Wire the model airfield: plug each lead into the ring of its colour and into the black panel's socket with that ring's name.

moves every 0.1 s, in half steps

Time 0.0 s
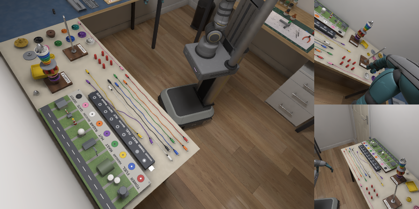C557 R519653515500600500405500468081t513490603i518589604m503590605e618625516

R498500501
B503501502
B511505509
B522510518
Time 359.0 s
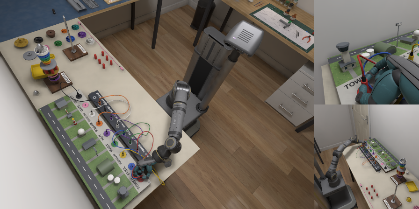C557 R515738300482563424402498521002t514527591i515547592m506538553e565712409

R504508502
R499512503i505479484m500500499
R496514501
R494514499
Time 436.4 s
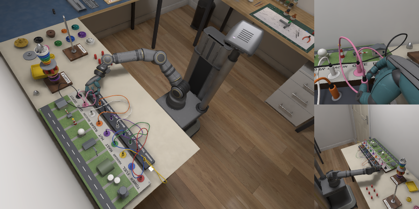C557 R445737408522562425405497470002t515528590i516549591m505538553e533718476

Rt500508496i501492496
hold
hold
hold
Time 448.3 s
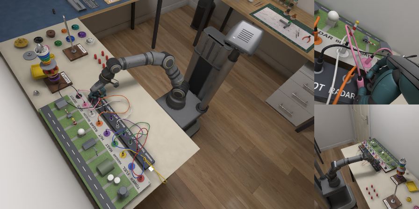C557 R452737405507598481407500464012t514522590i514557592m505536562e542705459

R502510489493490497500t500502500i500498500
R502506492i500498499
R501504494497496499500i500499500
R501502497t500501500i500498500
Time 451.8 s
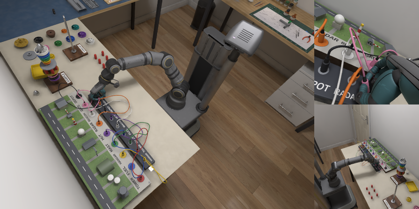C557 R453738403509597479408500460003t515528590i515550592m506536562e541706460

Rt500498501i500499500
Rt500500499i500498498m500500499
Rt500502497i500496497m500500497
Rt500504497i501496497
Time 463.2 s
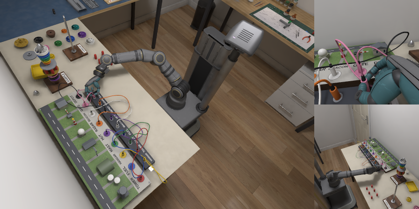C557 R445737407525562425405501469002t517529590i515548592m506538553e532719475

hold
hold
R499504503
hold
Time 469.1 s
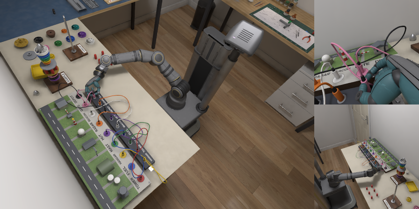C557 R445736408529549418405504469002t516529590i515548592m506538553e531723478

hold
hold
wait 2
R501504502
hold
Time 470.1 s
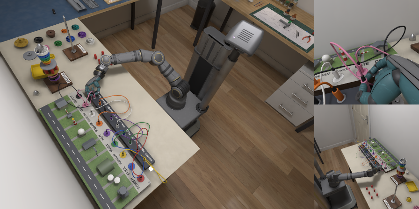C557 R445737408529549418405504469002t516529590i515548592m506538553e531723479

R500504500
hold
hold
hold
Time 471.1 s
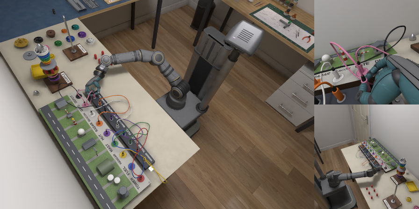C557 R445737408529549418405504469002t516529590i515548592m506538553e531723479

R498506501t502521487i505479483
R498510501t502522486i505478482m499500500
R498510501502500499500m500500499
R500512500i505478482
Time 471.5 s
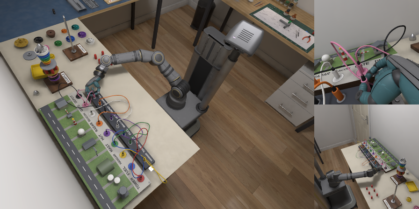C557 R445737408529549418405504469001t516529590i516548592m505538553e531723479

R500512500
R500512500
hold
hold
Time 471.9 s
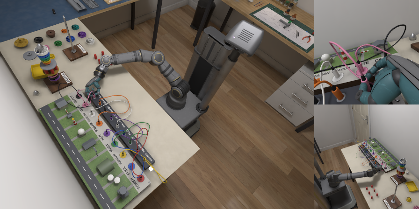C557 R445737408529549418405504469001t516529590i516548592m506538553e531723479

R499512503t502523485i505477480
R501514504
hold
R498516504
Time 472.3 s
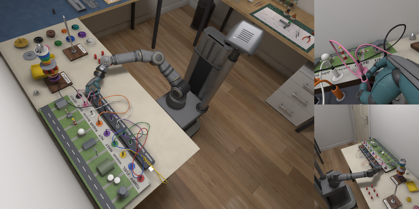C557 R446738408529549418405504469000t516530590i516548592m506538553e531723479

R494516502
hold
R497514499
R501514502
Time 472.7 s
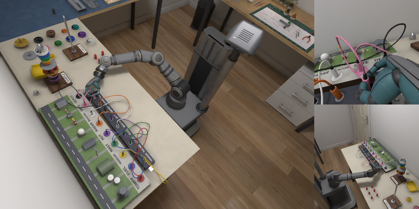C557 R445738408529549418405504469000t517531589i516548592m506538553e530723479

R504514502
R505514504
R502514503
R498514504
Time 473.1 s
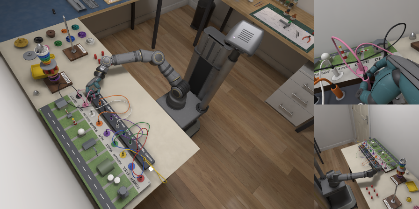C557 R446738408529549418405504469000t517531589i516548592m506538553e531723479

R497514502
hold
hold
hold
R500510500t501518489i504479485
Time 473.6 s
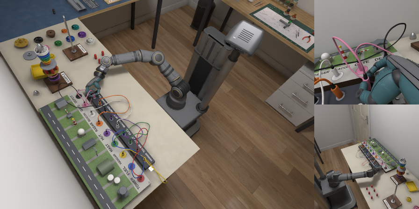C557 R446738408529549418405504469000t517531589i516548592m506538553e531723479

R502506496t500514492i503483488
R502502496t500511494i503485491
R502500496t500508496i502489494
R502500499500500500500t500503499i501496498
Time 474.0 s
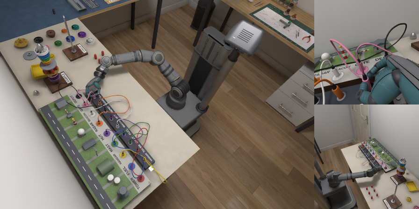C557 R446738407529549418405505469000t516530589i515548592m506538553e531723479

Rt501500500i501500500
R500502500498498501500t501499500i501501500
Rt500499500i500501500
R497498499t500498500i500502500
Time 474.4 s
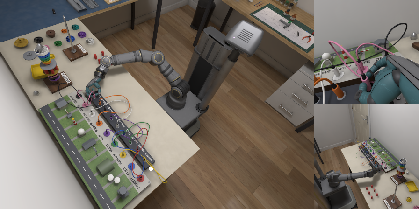C557 R446738407530549418405504468003t517528589i516551593m506538553e531723479

R494494502t499495500i499506499m500500501
R495494503t498493501i498506499m500499505
Rt498495501i499504499m500498506
R500498500t499499501m500499506
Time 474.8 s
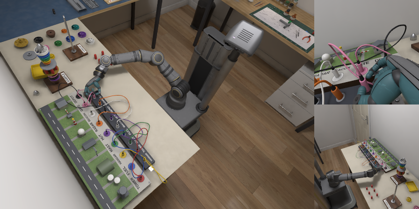C557 R445737408530549418405504468011t515522590i515556592m506536558e530723479

Rt499502501i500497500m500500506
Rt499504500i500495500
Rt500504500
Rt500503500i500495500
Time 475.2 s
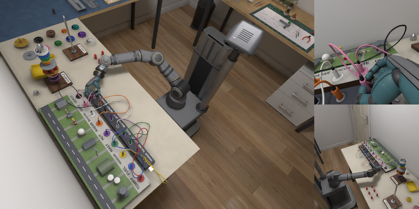C557 R445737408530549418405504468005t514526590i515552592m506536562e530723479

Rt500502500i500495500
Rt500502500i501495500
Rt500502500i501495500
Rt500498500i500499500
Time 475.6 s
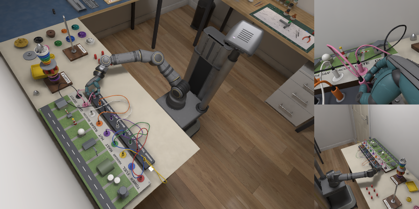C557 R445737408530549418405504468002t514527591i516548592m506536563e530723479

Rt500501498i500497498m500500499
Rt501504497i501495496m500500497
Rt501506497i501494496
Ri501495497m500500497
Rt501508498i501493497m500500497
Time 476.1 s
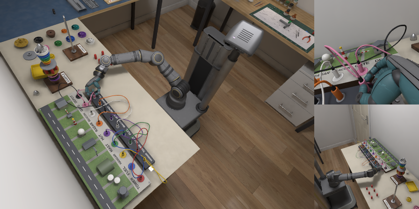C557 R445737408530549418405504468002t515527590i515547592m506536560e530723479

hold
Rt501507497m500500497
hold
hold
Rt501504499i501496498
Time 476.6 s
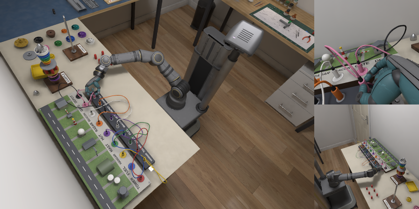C557 R445737408530549418405504468002t515527590i515547592m506536556e530723479

Rt500501500i500500501m500500501
Rt500499500i500501500
Rt500498500i500502500
Rt500497500i500503499
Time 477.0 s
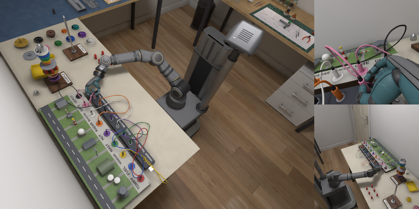C557 R445737408530549418405504468004t515526591i515549592m506536557e530723479

Rt500496500i500503500
Rt500498500i499505500m500500502
Rt500500499i499504500m500500504
Rt500501500m500500504
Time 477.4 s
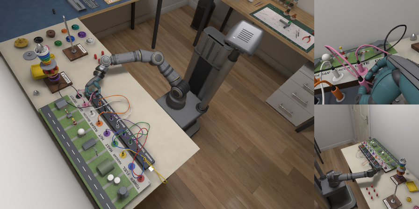C557 R445737408530549418405504468008t515524590i515554592m506536559e530723479

R502498496m500500503
Rt500504500i501494499m499500502
Rt500505500
hold
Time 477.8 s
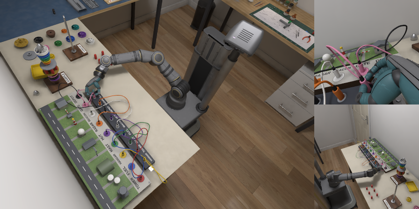C557 R446737407530549418405504468002t514528590i515550592m505536562e530723479

Ri500495500
Rt500498499i500499499
Rt501501498i501496498m500500499
Rt501505497i501494496m501500497
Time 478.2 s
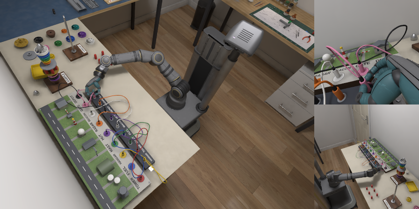C557 R445737407530549418405504468002t515527590i516548591m505536561e530723479

Rt501506497
Rt500507497i501493497m500500497
Rt501507497m500500497
hold
Rm500500497
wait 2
R500500500t502513493i503487492m500501499
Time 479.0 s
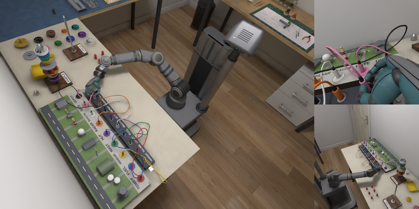C557 R445737407530549418405504468002t515528590i515548592m505536555e530723479

R499500503t503521487i505481485
R498500504t503524485i505479483m500501499
R498502504t504524484i506478482m500501499
R497504502
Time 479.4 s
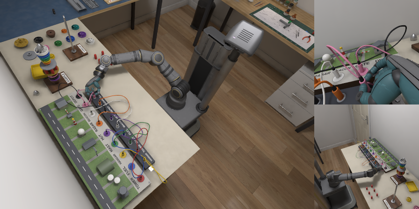C557 R445737408530549418405504468002t515528591i515548592m505538554e530723479

R497508502m500500499
R498510501t503524483
R498512501
R500512500
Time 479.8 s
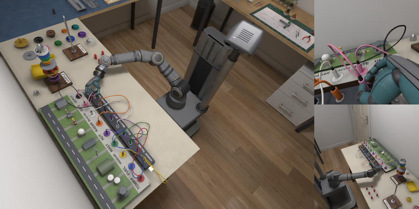C557 R445737408530549418405503468002t516528591i515548592m505538553e530724479

hold
R500512500
R500512500
hold
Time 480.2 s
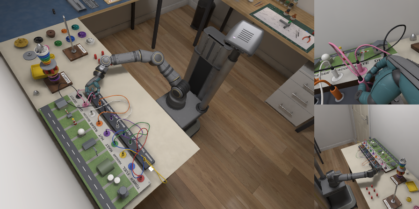C557 R445738408530549418405503468002t517528592i516547591m505538553e530724479

hold
R500506500t500521485i504481487
R502502499t499517488i503485491
R501500497t499515490i503487493
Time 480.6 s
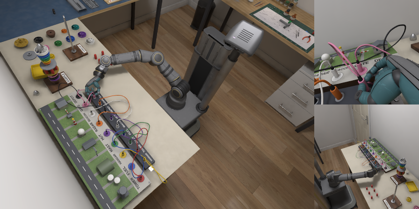C557 R445738408530549418405504468002t517528592i516547591m505538553e530724479

R502496496t499511494i502491496
Rt500504498i501496499
Rt501499500i500500499
Rt501498500i497501499
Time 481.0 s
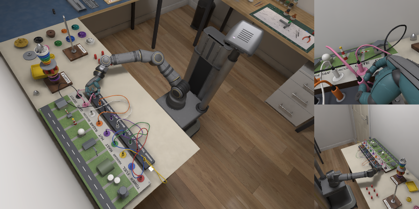C557 R445737408530549418405504468003t516527591i517548592m505538553e530723479

Rt501497500i499502499
Ri499503500
Rt500496500i499505500
Rt499498500m500499504
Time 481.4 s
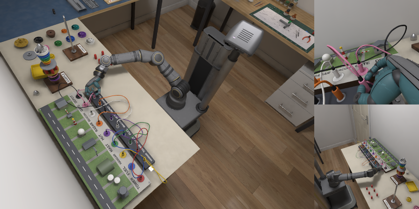C557 R445737408530549418405504468008t517524591i515552591m505537553e530723479

Rm500500505
Rt499501499m500500506
Rt499501499m500500505
R501498497m500500504
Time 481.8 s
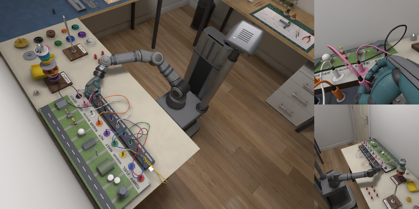C557 R445737408530549418405504468008t516524590i515553591m505537560e530723479

R504496495t499503500i500498501m500500503
Rt499505500i500496500
Ri500495500
R499500498i501495500
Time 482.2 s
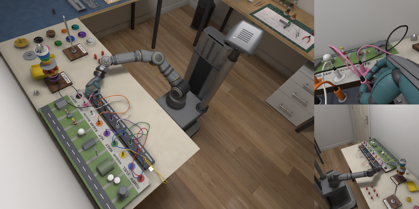C557 R446737407530549418405504468003t514528590i515550592m506537562e531723479

Rt500497500i500499500
Rt500500499i500498499
Rt501503497i501496497m500500497
Rt501506497i501494496
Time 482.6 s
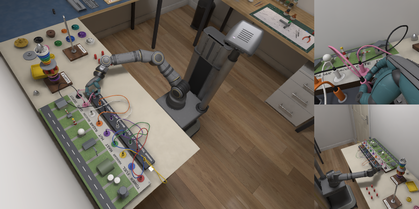C557 R446737407530549418405504468002t515528589i515548591m506537561e530723479

Ri501495497
Rt500506498i501494497m500500497
hold
Rm500500497
Rt501506498i501493497m500500497
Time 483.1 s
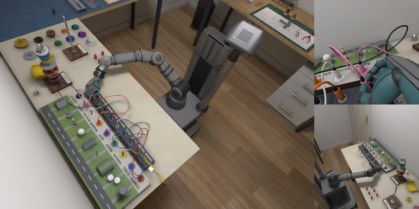C557 R446737407530549418405504468002t515528590i515548591m506537556e530723479

hold
hold
R499500503m500500498
R498500504
R497502507
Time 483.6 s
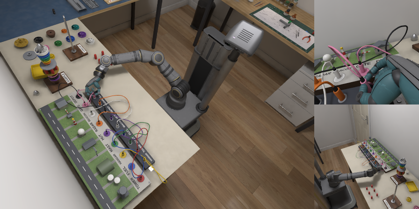C557 R446737407530549418405504468002t515528590i515548592m506537554e530723479

hold
hold
hold
R500502500
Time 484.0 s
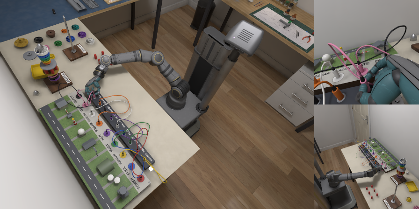C557 R445737408530549418405504468002t515528590i515548592m506537553e530723479

hold
hold
Rt501512494i503488492m500501501
R500504500t502520488i504481486
R497506499t503523485i505479483
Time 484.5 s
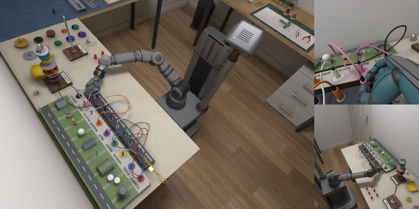C557 R445737408530549418405504468002t515528590i515548592m506538554e530723479

R497508499i505478482m500500499
R500510500
R501512502t502523485i505478482
R500514500
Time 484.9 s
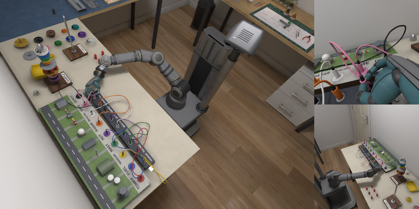C557 R445737408529549418405503468002t516529590i516548592m506538553e530724479

hold
R499514498502500499500
hold
hold
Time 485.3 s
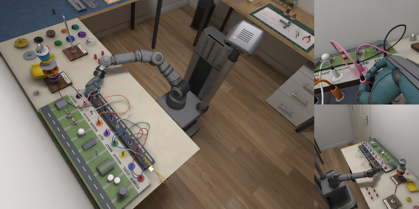C557 R445738408529549418405503468001t517529590i516548592m506538553e530724479

R499512498t501524483i505477481
R498512501t501524483i505476480
R501514502
R504516502
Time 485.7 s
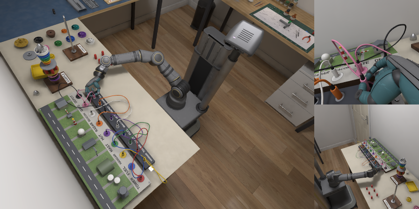C557 R445738408529549418405503468001t517529590i516548592m506538553e530724479

R501516502
R497518499
R498516501
R501518502
